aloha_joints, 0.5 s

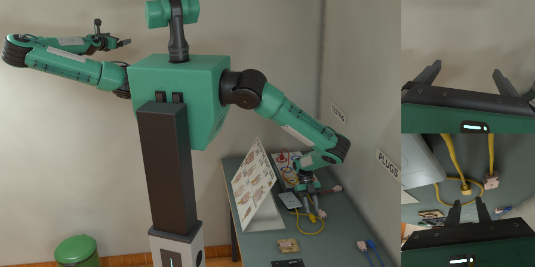R joints 24 48 -67 78 53 -90 2, 334 -452 49, -51 -31 -80, 53 -85 0, 32. L joints 55 137 -52 138 -26 -9 -51, 421 499 795, 100 -3 -7, -5 -97 -22, 110. Torso joints 921. Base. Camera -1217 -631 1165, 83 37 -42, 38 -92 -7
[0.956, 2.388, -0.914, 2.416, -0.449, -0.156, -0.892, 1.00, 0.411, 0.839, -1.178, 1.359, 0.925, -1.573, 0.028, 0.29, 0.921, 0.000, 0.000, 0.000]

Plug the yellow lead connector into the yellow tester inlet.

[0.955, 2.388, -0.914, 2.415, -0.449, -0.157, -0.892, 1.00, 0.405, 0.827, -1.203, 1.310, 0.933, -1.525, 0.026, 0.26, 0.921, 0.000, 0.000, 0.000]
